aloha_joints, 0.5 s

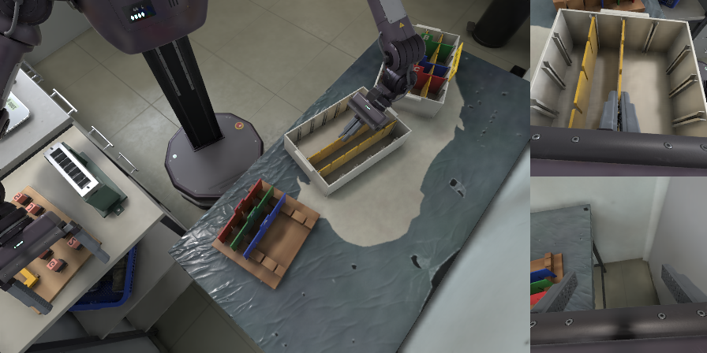R joints 20 53 7 103 -71 -24 -105, 599 -358 290, 75 23 -63, 28 -96 -1, 110. L joints 76 64 -108 69 -43 50 -159, 493 339 68, 7 -73 -68, -99 -10 0, 2. Torso joints 721. Base. Camera 816 -54 825, -39 15 -91, 47 88 -5
[1.321, 1.124, -1.891, 1.211, -0.754, 0.877, -2.779, 0.02, 0.347, 0.921, 0.124, 1.805, -1.236, -0.423, -1.835, 1.00, 0.721, 0.000, 0.000, 0.000]

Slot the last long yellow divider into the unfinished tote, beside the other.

[1.319, 1.128, -1.890, 1.217, -0.752, 0.873, -2.779, 0.28, 0.347, 0.922, 0.126, 1.808, -1.238, -0.423, -1.833, 1.00, 0.721, 0.000, 0.000, -0.001]
